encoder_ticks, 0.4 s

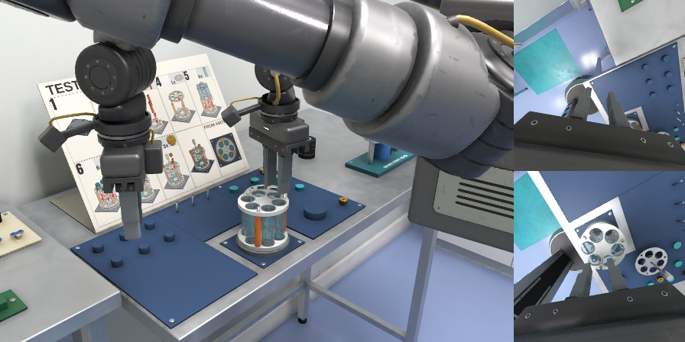R joints 109 -8 -107 106 -67 13 -44, 400 44 107, 0 -1 -100, 93 -37 0, 29. L joints 123 46 -125 121 -70 14 23, 451 331 145, 0 0 -100, 67 -74 0, 29. Torso joints 776. Base. Camera -13 726 492, 51 -76 -42, -83 -56 1
3288,1956,835,3250,1290,2200,1543,29,3446,2569,624,3427,1255,2206,2308,29,776,0,0,2048

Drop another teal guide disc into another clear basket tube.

3294,2021,781,3183,1305,2227,1328,32,3446,2569,624,3427,1255,2206,2308,29,776,0,0,2048
